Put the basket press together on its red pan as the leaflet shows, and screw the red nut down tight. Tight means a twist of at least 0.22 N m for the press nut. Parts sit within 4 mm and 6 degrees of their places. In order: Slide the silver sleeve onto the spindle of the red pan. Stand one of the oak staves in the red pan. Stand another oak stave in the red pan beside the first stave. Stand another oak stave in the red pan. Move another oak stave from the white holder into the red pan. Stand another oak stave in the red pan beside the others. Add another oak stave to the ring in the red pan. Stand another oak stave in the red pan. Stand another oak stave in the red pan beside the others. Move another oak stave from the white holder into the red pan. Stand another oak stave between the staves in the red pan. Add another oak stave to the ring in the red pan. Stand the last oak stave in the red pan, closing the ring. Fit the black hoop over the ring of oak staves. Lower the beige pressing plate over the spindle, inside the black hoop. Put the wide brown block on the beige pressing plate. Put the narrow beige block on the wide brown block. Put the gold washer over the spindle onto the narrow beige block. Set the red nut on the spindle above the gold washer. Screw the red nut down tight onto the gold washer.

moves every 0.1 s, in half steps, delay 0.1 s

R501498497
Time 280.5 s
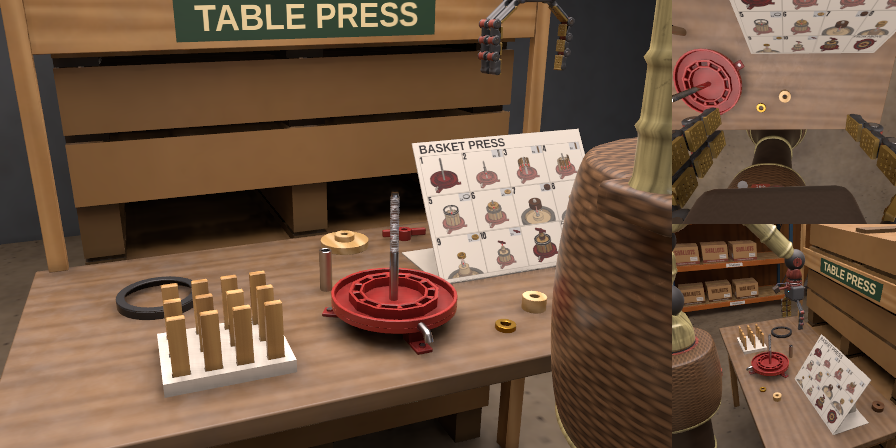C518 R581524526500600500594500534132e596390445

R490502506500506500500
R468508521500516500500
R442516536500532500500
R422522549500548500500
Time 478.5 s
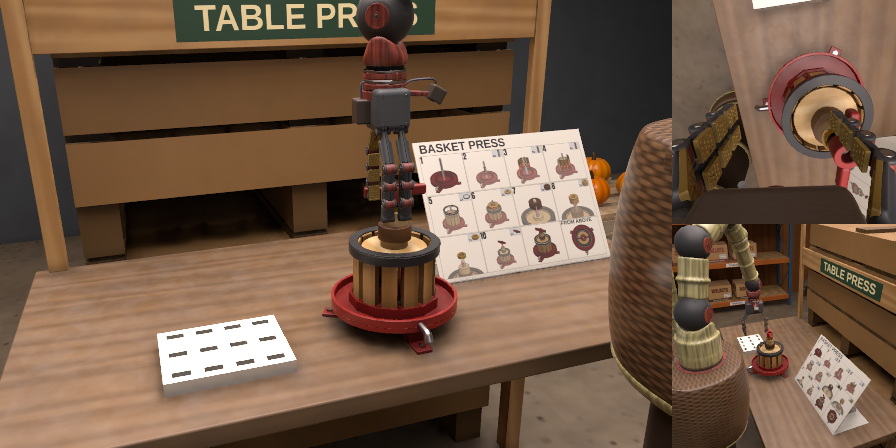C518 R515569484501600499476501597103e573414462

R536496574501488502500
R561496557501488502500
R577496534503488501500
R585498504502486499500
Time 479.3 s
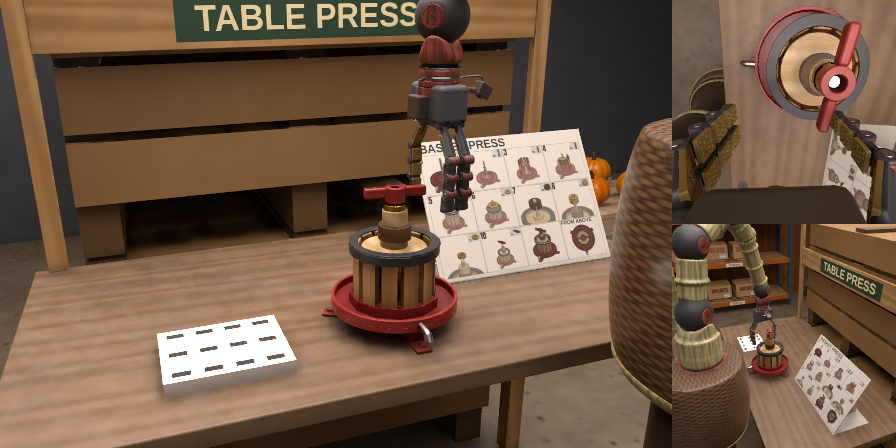C518 R540569488499600500458499591104e585408464

R486498427499488498500
R461498444499488498500
R441498465500488500500
R431498496498486501500
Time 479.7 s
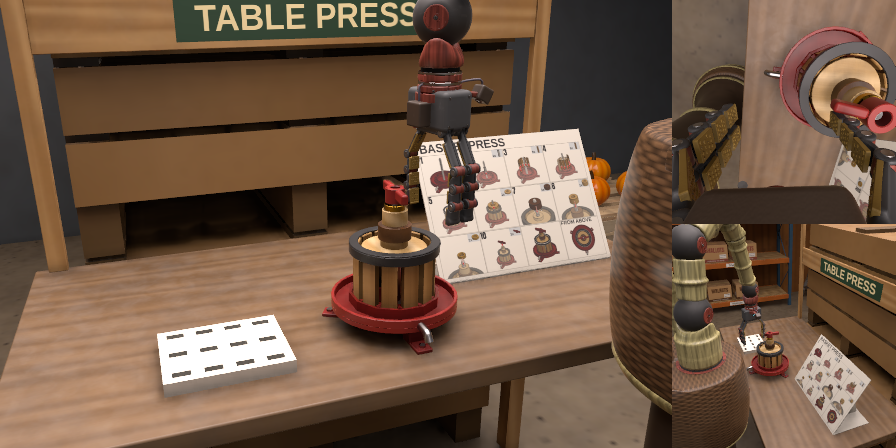C518 R532569477500600501450499586104e580408457

R433498525498486501500
R449498552498488501500
R471496570500488500500
R501496578501486502500
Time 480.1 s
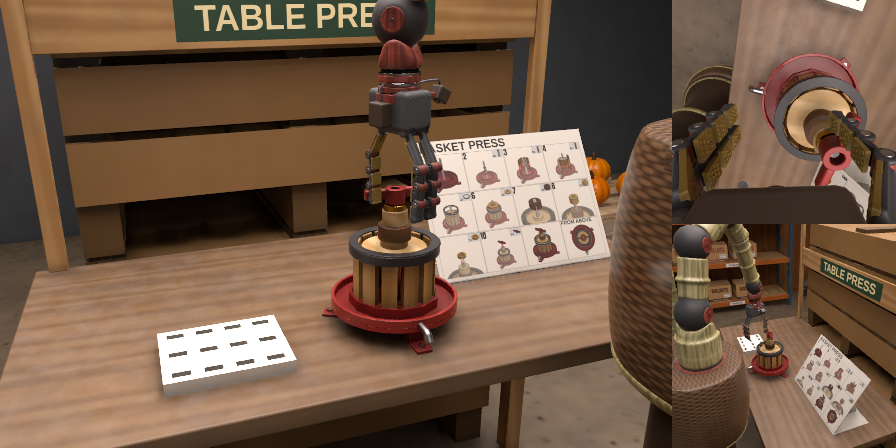C518 R521570486501600500442501581103e574413463

R528496576501486502500
R556498560501488502500
R575498538501488502500
R574498513503490501500
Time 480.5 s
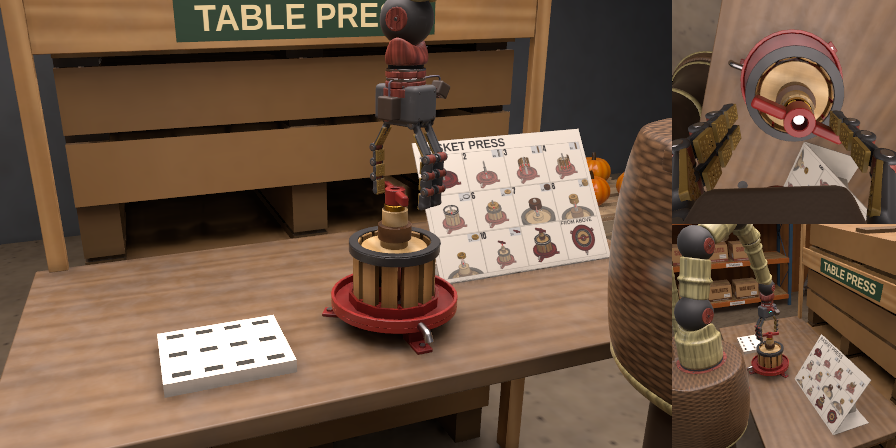C518 R530570499500600499434500575104e580412470

R558496497502492499460
R515494494502496499460
R468492497502498499460
R436488505
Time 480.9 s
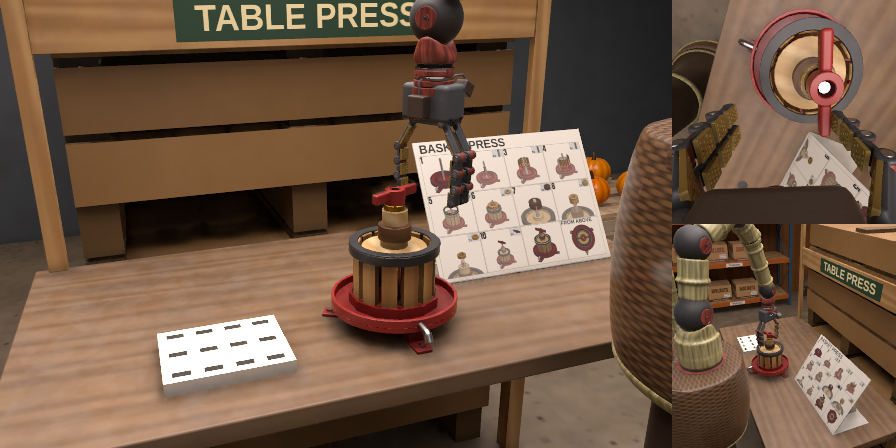C518 R534569499500600500431499572104e582411469

R427488505
R448490502498500501460
R481492499498500501460
R502494499
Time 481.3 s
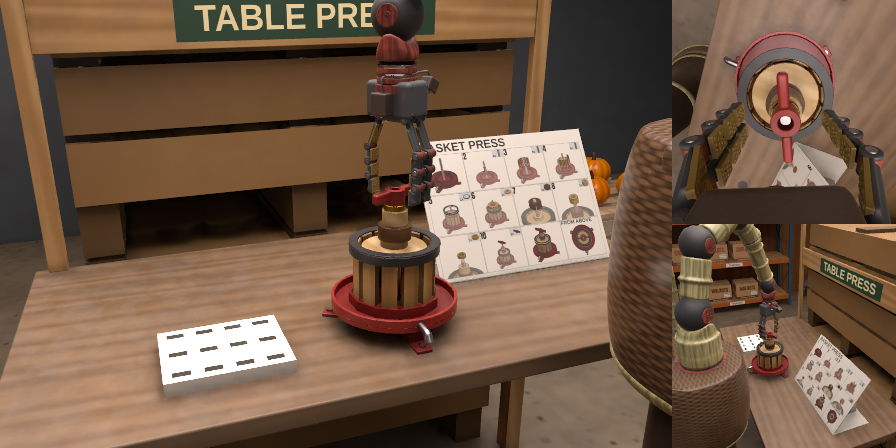C518 R522568500501600500431501572079e576413469

hold
hold
hold
hold
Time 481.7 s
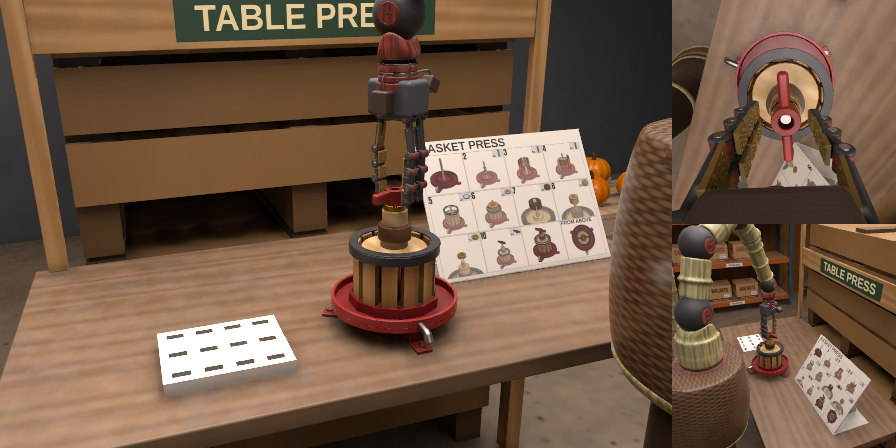C518 R523568500500600500431500572056e577413469

hold
hold
hold
hold
